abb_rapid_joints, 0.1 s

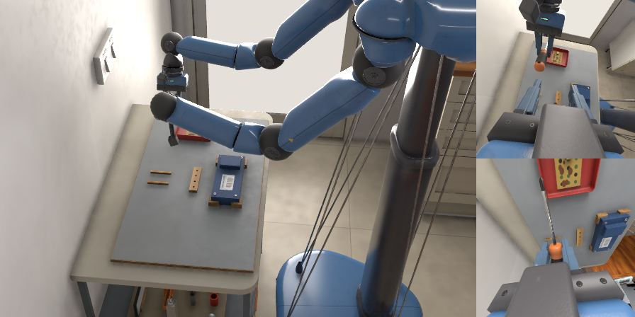R joints 14 32 62 20 -96 82, 612 -273 175, 3 34 -94, -100 8 0, 26. L joints -19 31 72 43 -90 -71, 575 -114 278, -6 -71 -71, -100 9 0, 56. Torso joints 829. Base. Camera 376 1392 1468, 1 -74 -67, -100 -1 0
T_ROB_R: MoveAbsJ [14.2,31.7,61.8,19.8,-96.4,82.4], vmax, fine, tool0;
T_ROB_R: g_MoveTo 26.1;
T_ROB_L: MoveAbsJ [-18.7,31.0,72.0,43.5,-89.6,-71.3], vmax, fine, tool0;
T_ROB_L: g_MoveTo 56.5;
Set_torso [828.8];
Set_base [0.0,0.0,0.0];

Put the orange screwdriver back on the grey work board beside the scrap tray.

T_ROB_R: MoveAbsJ [12.1,36.7,56.6,7.6,-94.0,83.5], vmax, fine, tool0;
T_ROB_R: g_MoveTo 0.0;
Set_base [0.2,-0.1,0.0];
